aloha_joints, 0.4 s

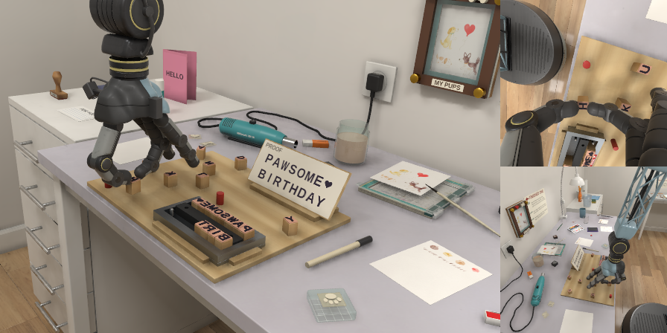R joints 7 32 4 137 -10 11 -4, 491 -28 46, 0 0 -100, 98 18 0, 12, tips 0 -20 158, 30 117 163, 0 16 160, -30 118 163. Torso joints 476. Base. Camera 75 -712 399, 66 65 -38, 72 -70 5
[0.126, 0.559, 0.066, 2.390, -0.180, 0.197, -0.070, 0.08, 0.000, -0.020, 0.158, 0.030, 0.117, 0.163, 0.000, 0.016, 0.160, -0.030, 0.118, 0.163, 0.476, 0.000, 0.000, 0.000]

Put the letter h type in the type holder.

[0.330, 0.500, 0.095, 2.369, -0.160, 0.270, -0.157, 0.00, 0.000, -0.019, 0.157, 0.030, 0.113, 0.167, 0.000, 0.013, 0.159, -0.030, 0.113, 0.166, 0.476, 0.000, 0.000, 0.000]
